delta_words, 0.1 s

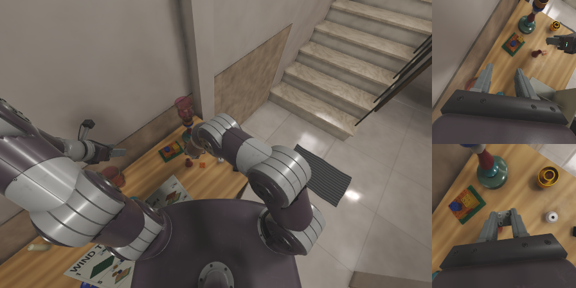R -107 767 451, -10 86 50, 99 5 11, 30. L -397 582 339, 19 84 51, 93 1 -37, 48. Base. Camera 889, 0 85 53, 100 0 0

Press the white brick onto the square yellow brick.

R left 37 up 5 away 17 ccw 8 tipleft 3 close 13 L right 0 B500500500
